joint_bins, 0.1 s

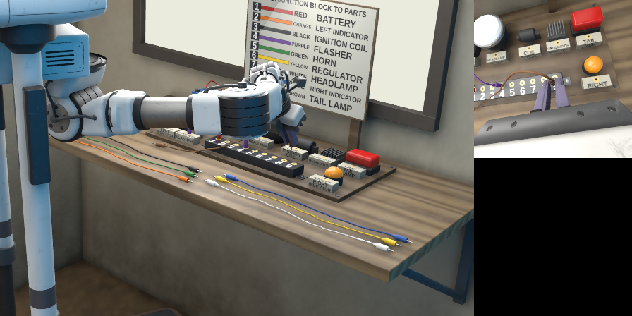R joints 56 99 -92 113 75 -56 40, 814 54 111, 53 23 -81, 40 -92 0, 11. Torso joints 627. Base. Camera -218 -1372 727, 49 80 -36, 86 -51 5

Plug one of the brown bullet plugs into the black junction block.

127 125 125 127 121 130 132 0 128 128 128 128
